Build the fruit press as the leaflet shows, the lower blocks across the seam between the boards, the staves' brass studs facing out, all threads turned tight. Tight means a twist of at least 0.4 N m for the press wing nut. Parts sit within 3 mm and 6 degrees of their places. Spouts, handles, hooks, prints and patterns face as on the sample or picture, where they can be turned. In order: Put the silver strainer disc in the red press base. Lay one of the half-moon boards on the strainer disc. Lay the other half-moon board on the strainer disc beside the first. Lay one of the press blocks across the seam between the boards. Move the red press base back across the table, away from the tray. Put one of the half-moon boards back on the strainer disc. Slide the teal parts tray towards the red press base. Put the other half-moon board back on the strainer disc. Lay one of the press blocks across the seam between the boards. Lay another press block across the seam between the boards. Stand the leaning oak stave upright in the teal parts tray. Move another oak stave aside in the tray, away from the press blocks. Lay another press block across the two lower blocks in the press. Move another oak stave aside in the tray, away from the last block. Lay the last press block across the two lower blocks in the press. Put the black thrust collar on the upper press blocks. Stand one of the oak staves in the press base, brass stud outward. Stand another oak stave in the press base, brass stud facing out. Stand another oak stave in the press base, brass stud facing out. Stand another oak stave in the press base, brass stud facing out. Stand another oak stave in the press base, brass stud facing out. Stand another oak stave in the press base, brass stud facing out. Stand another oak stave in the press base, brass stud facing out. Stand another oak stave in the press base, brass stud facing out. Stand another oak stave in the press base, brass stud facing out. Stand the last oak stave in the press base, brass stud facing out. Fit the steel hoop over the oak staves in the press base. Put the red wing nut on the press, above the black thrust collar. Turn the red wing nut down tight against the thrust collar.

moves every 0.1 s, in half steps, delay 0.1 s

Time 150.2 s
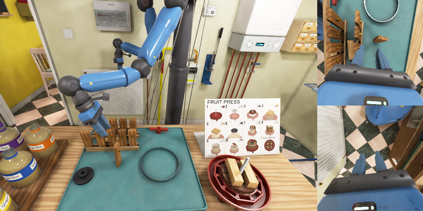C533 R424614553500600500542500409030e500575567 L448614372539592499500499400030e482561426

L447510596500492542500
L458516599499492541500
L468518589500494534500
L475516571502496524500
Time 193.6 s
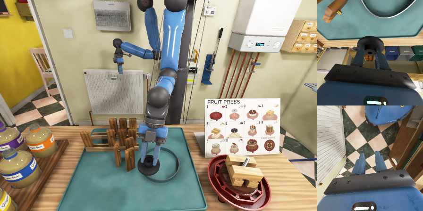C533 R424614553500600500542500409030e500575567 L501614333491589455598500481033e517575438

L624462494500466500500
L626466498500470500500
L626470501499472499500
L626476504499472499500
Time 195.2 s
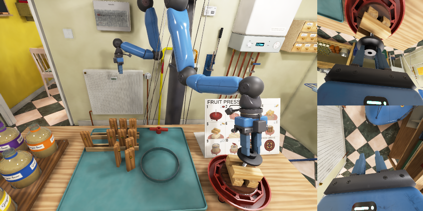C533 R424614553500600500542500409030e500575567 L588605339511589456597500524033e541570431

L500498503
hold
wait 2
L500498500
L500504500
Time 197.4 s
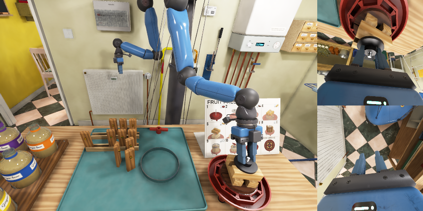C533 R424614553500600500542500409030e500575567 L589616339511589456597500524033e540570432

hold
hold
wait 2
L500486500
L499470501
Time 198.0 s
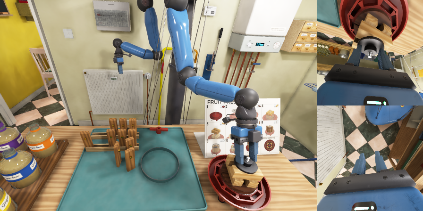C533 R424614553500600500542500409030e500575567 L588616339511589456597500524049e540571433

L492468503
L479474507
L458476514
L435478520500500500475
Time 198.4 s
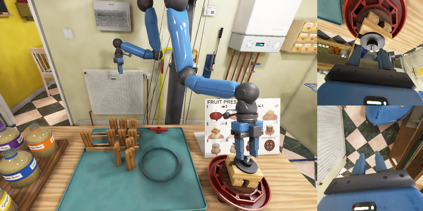C533 R424614553500600500542500409030e500575567 L586610340511589456597500524049e539571433

L411484524
L393490523
L384500512
L383510502
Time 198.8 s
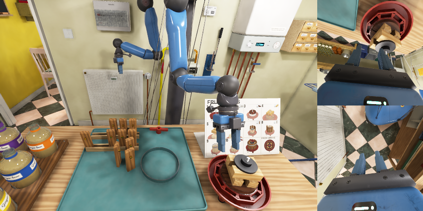C533 R424614553500600500542500409030e500575567 L568606344511589456597500524048e531575441

L381516498
L381520498
L384524498
L393528498
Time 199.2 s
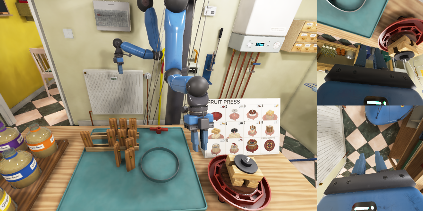C533 R424614553500600500542500409030e500575567 L541609344511589456597500524024e523577446

L411528499
L429524497
L453520499
L473516499
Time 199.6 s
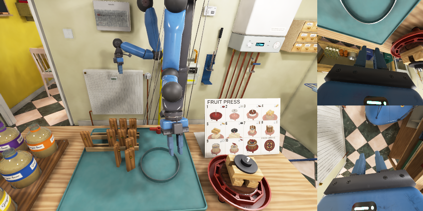C533 R423614553500600500542500409030e500575567 L521615343511589456597500524024e520577448

L489510500
hold
hold
hold
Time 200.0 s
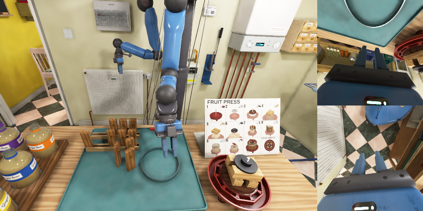C533 R424614553500600500542500409030e500575567 L517618343511589456597500524024e519577448

B496501500
B487505500
B474510500
B463513500
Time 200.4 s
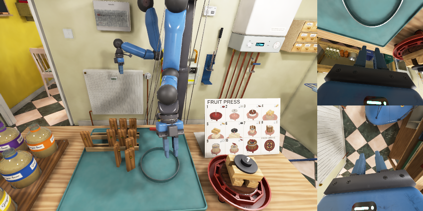C533 R426614553501600500542500409030e502575567 L520618343511589456597499524024e521577448

B456515500
B455516501
B459515501
B469511500
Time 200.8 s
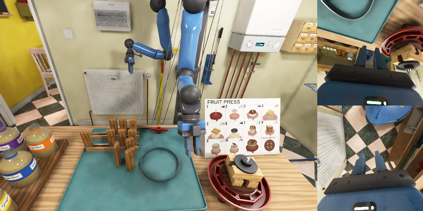C533 R448614555500600500542500409030e521575569 L543617345510589456597500524024e540577450

L490500499501500499500 B482507499
L487500499
hold
hold
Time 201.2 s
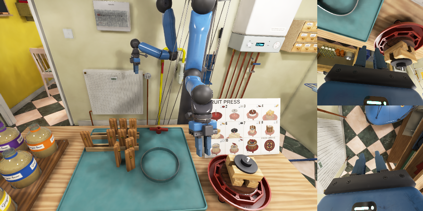C533 R456614556500600500542500409030e531575570 L550617346510589456597500524024e551577450

hold
hold
hold
hold
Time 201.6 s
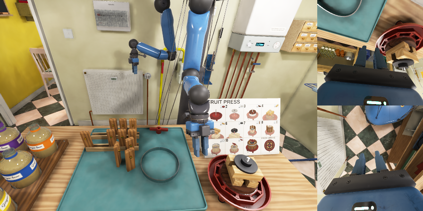C533 R454614555500600500542500409030e530575570 L548617346511589456597500524024e549577450

hold
hold
hold
L483498503501504501500
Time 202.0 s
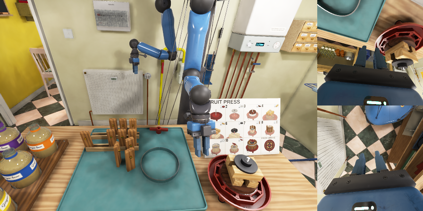C533 R454614555500600500542500409030e531575570 L549617346511589457597500524024e550577450

L466496506504510501500
L446494509507520501500
L425494510511528500500
L404494512517540500500
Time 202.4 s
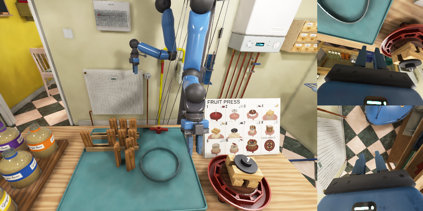C533 R455614555500600500542500409030e531575570 L539617347505591459599500513024e549577449

L390494515520552500500
L386496516524558498500
L384498515525562494500
L385502513524564493500
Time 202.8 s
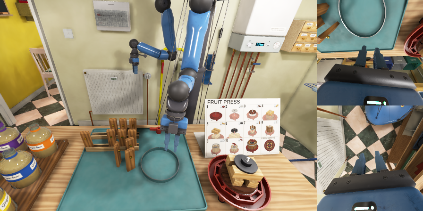C533 R454614555500600500542500409030e531575570 L515616350494597475596499474024e544575441

L390506515523562491500
L393508512520556489500
L397508510516550487500
L414508507511540489500
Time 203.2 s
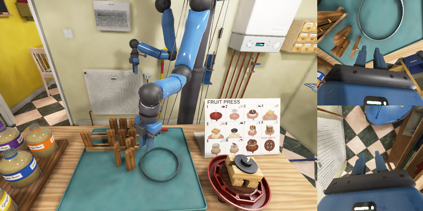C533 R455614555500600500542500409030e531575570 L491617352495600494575500434024e532568428

L435508506508528491500
L456506504504516496500
L476506502501508499500
L490504501500504500500
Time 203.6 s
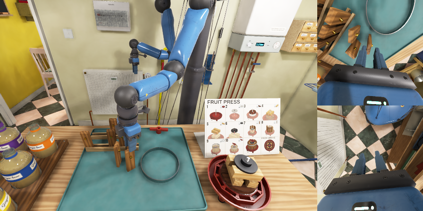C533 R454614555500600500542500409030e531575570 L478619353500600500561500421024e522560421

L497502500
hold
hold
hold
L500516500501502501500
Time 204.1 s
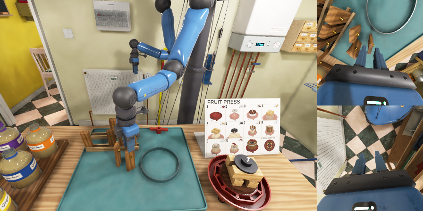C533 R455614555500600500542500409030e531575570 L477620354500600500560500420024e521559420

L501532499501504501500
L501532499
L500522500
hold
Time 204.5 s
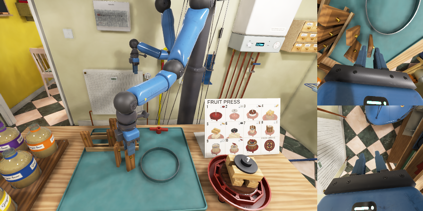C533 R455614555500600500542500409030e531575570 L477625353500600501559501419024e521559420

hold
L501500501500500500476
hold
L500500500
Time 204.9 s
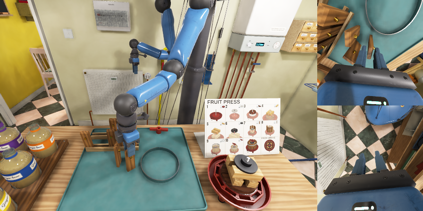C533 R454614555500600500542500409030e531575570 L477626353500600500559501419024e521559420

hold
hold
hold
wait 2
L500484500
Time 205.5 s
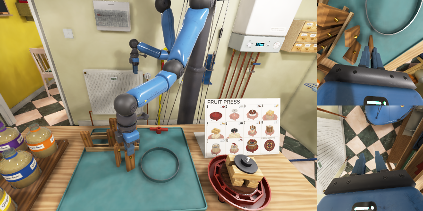C533 R455614555500600500542500409030e531575570 L477626353500600501559501419011e520559420

L500468500
L501460499
L506460497
L521460487
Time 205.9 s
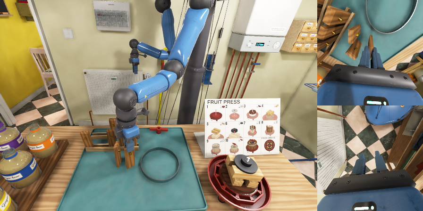C533 R454614555500600500542500409030e531575570 L477620353500600500559500419011e521559420

L538462476500498500500
L561464462500492500500
L580462450501488499500
L593464446503484500500
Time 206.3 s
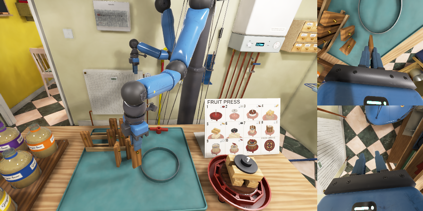C533 R454614555500600500542500409030e531575570 L487612347500600500562501422011e524559418

L602466446503480500500
L607468449501478499500
L610470451501476499500
L612474456503474500500
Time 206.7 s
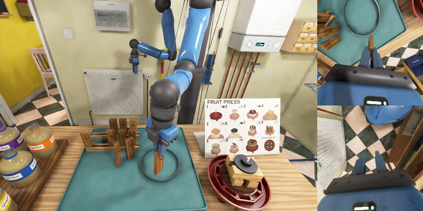C533 R455614555500600500542500409030e531575570 L510605335499600502573502432011e533556411

L612476461503474500500
L613478466501474501500
L616478466501472501500
L617478470503472500500
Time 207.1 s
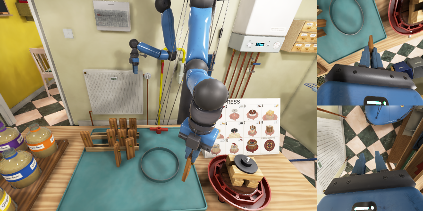C533 R454614555500600500542500409030e531575570 L535599327497600504586504448011e543553404

L614476473503472500500
L614476476503472500500
L614476478501472501500
L617474481501472501500
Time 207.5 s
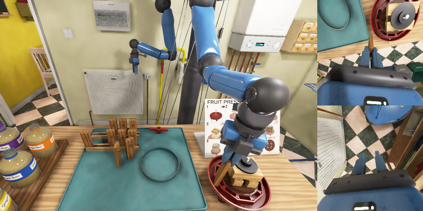C533 R455614555500600500542500409030e531575570 L561595321496600506595506468011e556547398

L619474483501470501500
L619474488501472501500
L617478495501474501500
L612488507501474501500
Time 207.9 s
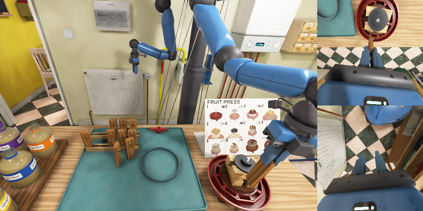C533 R455614555500600500542500409030e531575570 L587589319493600506599508489011e569537393

L603500521501478501500
L582518536501482501500
L558534549501482501500
L534554565501482501500
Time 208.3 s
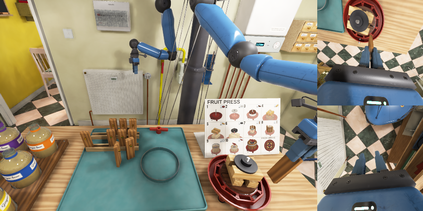C533 R455614555500600500542500409030e531575570 L608591324490599506599510506011e582532394

L517568573500482500500
L504570566501486501500
L497560551501490501500
L496544530500492500500
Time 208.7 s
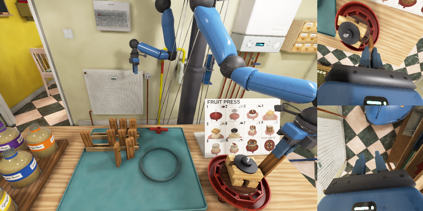C533 R455614555500600500542500409030e531575570 L611605339488599505598511518011e582548406

L496530513
L499514504
L500506500
L500500500
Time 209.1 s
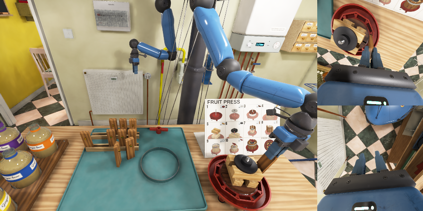C533 R455614555500600500542500409030e531575570 L610611342488599504597510520011e581552410

hold
hold
hold
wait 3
L500502500
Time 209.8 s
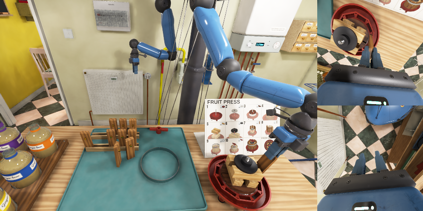C533 R455614555500600500542500409030e531575570 L610611342488599504597510520011e581552410

L500506500503498500500
L500510500
L501508499
L503504497
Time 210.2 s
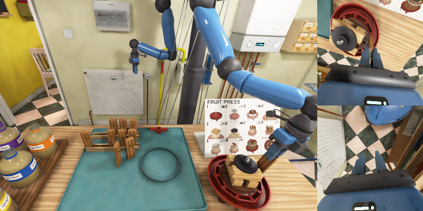C533 R455614555500600500542500409030e531575570 L610613342488599506597510521011e581552410

L504500496
L506500497499500499500
L501502499497500494500
L497504500496500493500
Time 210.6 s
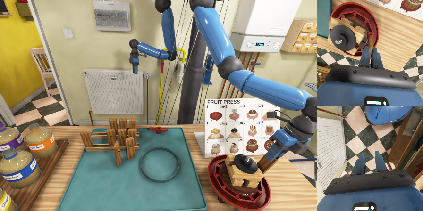C533 R454614556500600500542500409030e531575570 L611613341488599506597510521011e582551409

L496506501494500492500
L496508501494500492500
L494506500496500493500
L496506501496500493500
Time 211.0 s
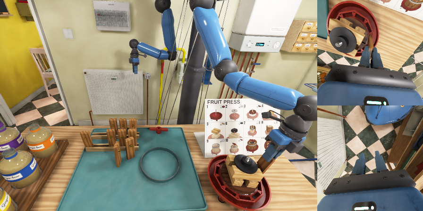C533 R454614556500600500542500409030e531575570 L610614342494600503598506521011e579554411

L496506501497500494500
L496506501497500494500
L493506501497500494500
L493508501497500494500
